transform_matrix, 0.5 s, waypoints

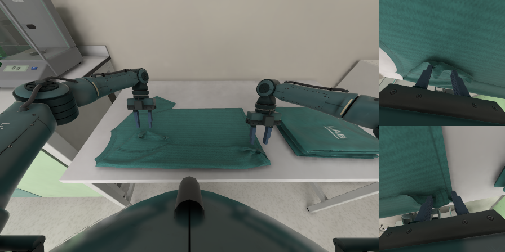R 431 -285 47, -47 0 -88, 0 -100 0, 45. L 521 207 49, -49 -1 -87, 0 -100 0, 45. Base. Head 0 46. Camera 110 0 464, 70 0 -72, 0 -100 0
right matrix: 0.885 -0.002 -0.466 0.431 -0.002 -1.000 0.001 -0.285 -0.466 0.000 -0.885 0.047; gripper: 0.045
left matrix: 0.874 0.004 -0.486 0.521 0.002 -1.000 -0.005 0.207 -0.486 0.003 -0.874 0.049; gripper: 0.045
base: 0.000 0.000 0.000
head: 0.000 0.799

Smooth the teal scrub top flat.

right matrix: 1.000 -0.001 -0.016 0.494 -0.001 -1.000 -0.001 -0.285 -0.016 0.001 -1.000 0.120
left matrix: 0.999 0.004 -0.036 0.566 0.004 -1.000 -0.006 0.207 -0.036 0.005 -0.999 0.117
